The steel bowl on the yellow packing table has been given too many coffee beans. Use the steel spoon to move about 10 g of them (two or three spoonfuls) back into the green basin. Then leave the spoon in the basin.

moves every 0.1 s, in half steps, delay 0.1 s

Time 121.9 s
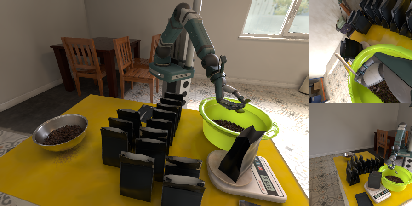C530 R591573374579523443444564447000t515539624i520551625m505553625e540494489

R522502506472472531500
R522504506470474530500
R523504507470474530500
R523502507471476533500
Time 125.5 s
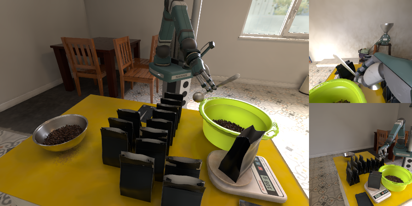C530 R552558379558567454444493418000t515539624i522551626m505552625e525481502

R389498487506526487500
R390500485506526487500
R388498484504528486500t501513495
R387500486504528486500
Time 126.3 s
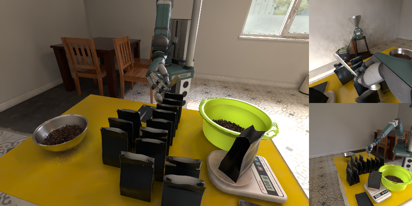C530 R506557372550560437417513446000t516539624i522551626m505552625e513483499

R387500486502526486500
R388498489502526486500
R388498489502526486500
R388498489500526487500
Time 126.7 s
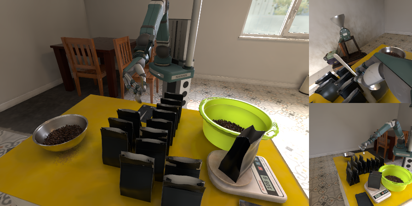C530 R483557369543557430410523463000t516539624i522551626m505552625e506486496

R388500489500526487500
R389498487500526487500
R389498487500526487500
R390500490500524487500
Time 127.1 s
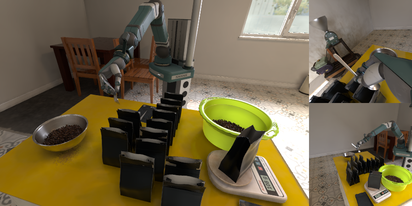C530 R457557365534552422407534483000t516539624i522551626m505552625e498492491

R390500490500524487500
R391500488497524488500i498492496m499496498
R391506488494522488500
R392514489493522492500
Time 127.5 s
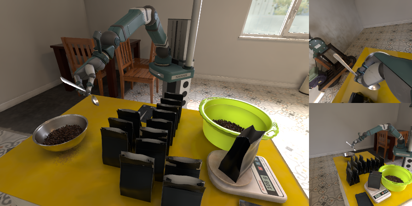C530 R437557362526549417409541496000t516539624i521551625m504552625e489501485

R395526488488518497500
R398536487483516503500
R400546488480514506500
R404554488476512509500
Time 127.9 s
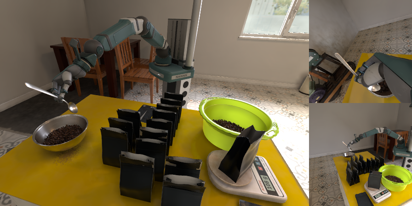C530 R413565358514538409409541503000t515539624i521551625m503552625e480515480

R408558488474512512500
R412556489476510513500
R431544492481508511500
R452532495485506508500
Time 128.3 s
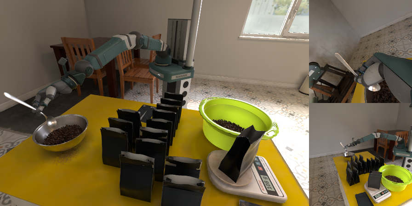C530 R396575355505525403406534504000t515539624i521551625m503552625e472534476

R475516497
hold
hold
hold
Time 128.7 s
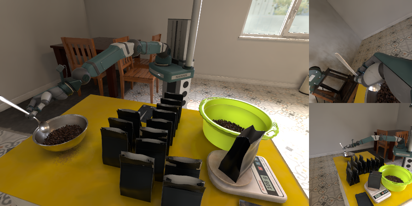C530 R394577355504522403406533504000t515539624i521551625m503552625e470540476

R502512501
R504526500497500501500t500514495i499490496
R508544497
R510552498496500500500
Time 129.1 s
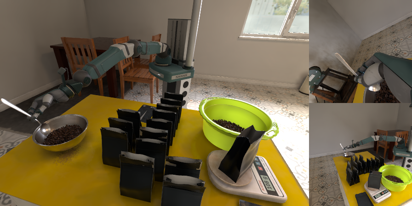C530 R395583354504521402406533503000t515539624i520551625m503552625e470542475

R510554498
R509550500498500499500
R507542503500500496500
R506534505501502494500
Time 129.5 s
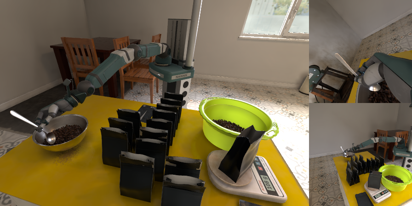C530 R397593355504520402406534503000t515539624i520551625m503552625e470547475

R506530507502502492500
R504530506502502490500
R506528507503504488500
R506526507502504486500
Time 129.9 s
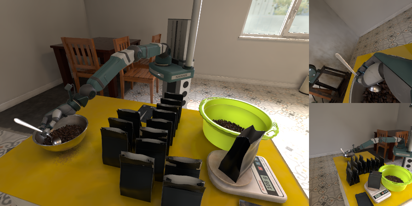C530 R398599356504521402409542505000t515539624i520552625m503552624e470548474

R506518507501508479500
R508514506501512470500
R508510506502514468500
R508510506503516466500
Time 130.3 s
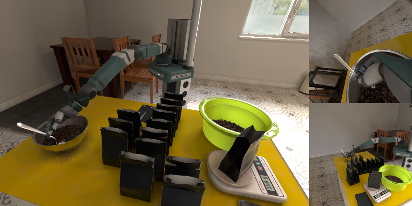C530 R399602357501521402419558512000t515539624i520551625m503553625e471547474

R508508506503516466500
R508506506500518467500
R504502506495522469500
R497498505492524470500
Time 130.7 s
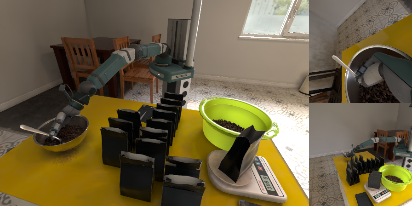C530 R400604359492521403438576521000t514539624i520551625m503553625e472546474

R497496505489524472500
R497496505486524473500
R500494504485524475500
R504492506483524474500
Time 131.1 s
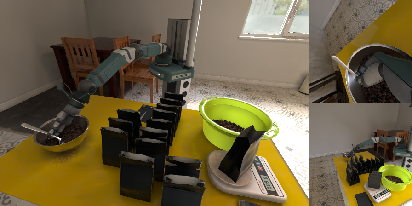C530 R399603360477514404461589522000t514539624i520551625m503553625e472545474

R507488508483524476500
R506482510480524477500
R507478512478522481500
R507472512479520483500
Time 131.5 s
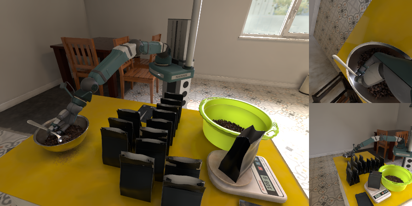C530 R400599362464506407477596515000t514539624i520551625m503553625e473537474

R510456507485514484500
R513442502495510487500
R516426499503504488500
R518414495508502488500
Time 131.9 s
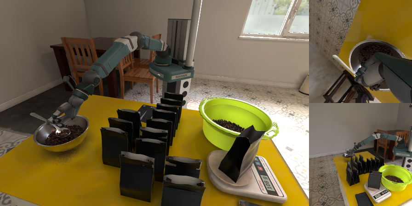C530 R402587363457505410488599511000t514539624i520551625m503553625e476527476

R516414494509500491500
R513426495508500493500
R509448495505500494500
R506468496
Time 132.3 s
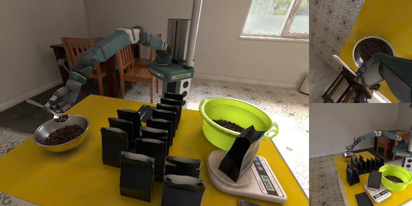C530 R405572362457513411495599516000t514539624i520551625m503553625e478522477

R504486497501500498500
hold
hold
hold
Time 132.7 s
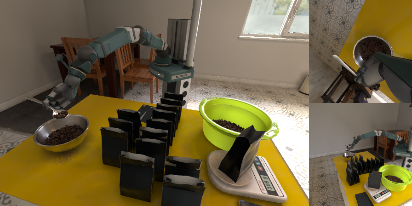C530 R405570362457513411495598517000t514539624i520551625m503553625e478522477

hold
R504500502
R519500502500498500500
R542498505500496500500
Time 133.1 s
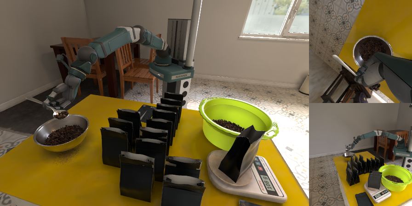C530 R407571362458513410495599516000t514539624i520551625m503553625e479521477

R574498508500492500500
R600496512502488501500t502513495
R620496513502484501500
R625496511502484501500
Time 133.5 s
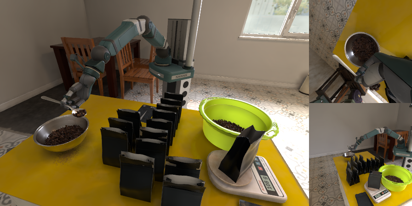C530 R430570364467513407493598516000t515539624i520551625m503553625e488506482

R627498512501484498500
R629498513501482498500
R630496511502482501500
R630496511502480501500
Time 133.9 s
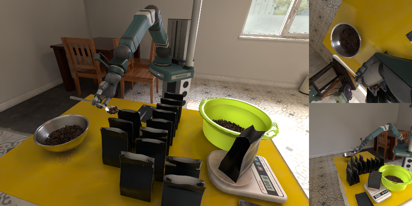C530 R454569367477513404491598516000t515539624i520551625m503553625e499496487

R630496511502480501500
R630496511500480500500
R630498511500480500500
R632498512502480501500
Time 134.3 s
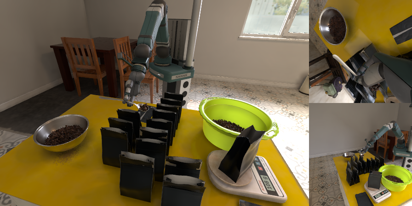C530 R485569370493514401488598514000t515539624i520551625m503553625e508489492

R630496511502478501500
R630496511502478501500
R632496512500478500500
R632496512500478500500
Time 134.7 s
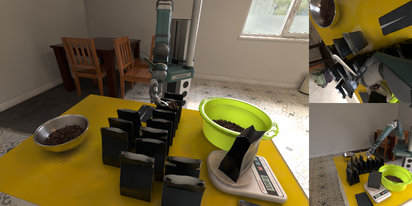C530 R509568372507514401486598513000t515539624i520551625m503553625e517486495

R632498512500478500500
R630496511502476501500
R630496511502476501500
R632496512500476500500
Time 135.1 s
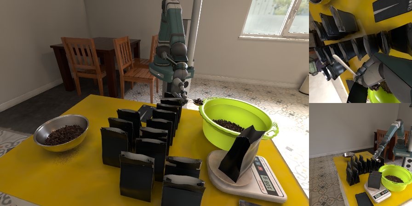C530 R537568375523515404483598511000t515539624i520551625m503553625e524485497

R630500511498474504500
R623500507497472507500
R606504501492466516500
R588506496489462523500
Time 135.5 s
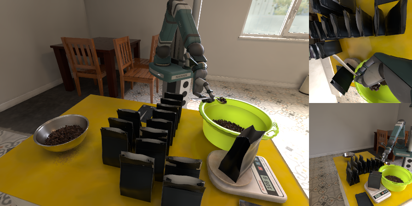C530 R562568376542515410475597504000t515539624i520551625m503553625e532486496

R576508490485462526500
R570508489484462528500
R567510490484462528500
R565508489483464527500
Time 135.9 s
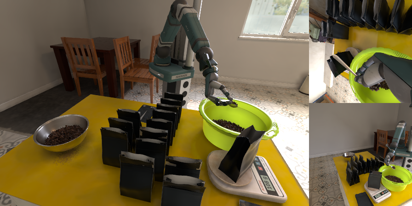C530 R578570374562516423457589485000t515539624i520551625m503553625e536490492

R555508491480466528500
R546508497479466530500
R534506503477468529500
R525504503475470530500
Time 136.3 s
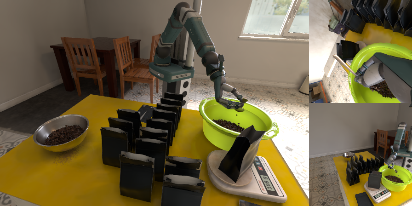C530 R589572374577521439446572457000t515539624i520551625m503553625e540493490

R522504504473470529500
R522504506473472529500
R523504507472472531500
R523504507472474531500
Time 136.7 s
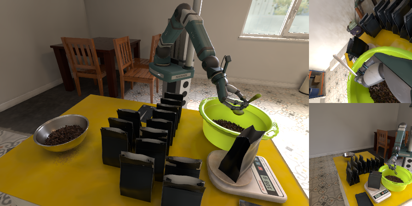C530 R594573375582528450443551435000t515539624i520551625m503553625e541495489

R522504506472474531500
R522504506472476531500
R523504507471476533500
R523506508471478533500
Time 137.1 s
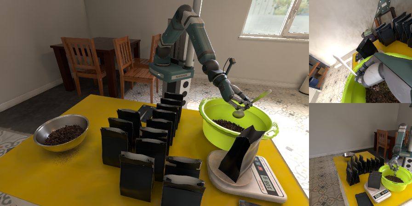C530 R598574377583538458448522417000t515539624i520551625m503553625e543496487

R520510509473478534500
R519514511472480535500
R516514512472480535500
R516514512472480535500
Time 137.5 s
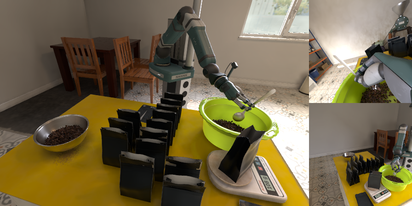C530 R602578379576552462462488408000t515539624i520551625m503553625e544498486

R516516512472482535500
R518518513472482535500
R518516513472482535500
R517514515472484535500t500513495
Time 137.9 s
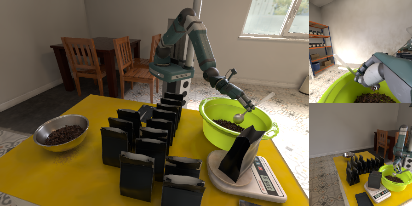C530 R605582381567562460478464409000t515539624i520551625m503553625e547500485

R517514515473484534500
R516514512475486530500
R512512508481490522500
R508508506489494515500
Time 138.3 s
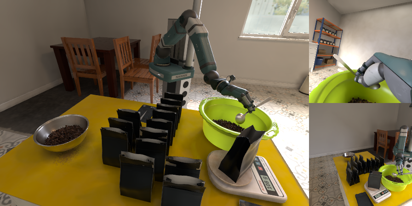C530 R608585383557568453498445417000t514539624i520551625m503553625e549502485

R505502504494496508500
hold
hold
R495500502505500503500
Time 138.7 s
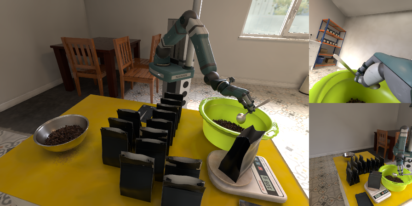C530 R608585384555569453500443418000t514539624i520551625m503553625e549502485

R488500501510500507500
R478500500518502513500
R471500500525502518500
R467500500527502522500
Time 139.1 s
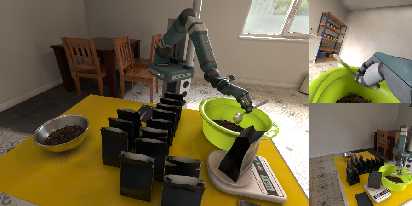C530 R604586384548578461504454411000t514539624i520551625m503553625e547499487

R464500501527502522500
R465500499530500521500
R465502499532500522500
R465502499532500522500
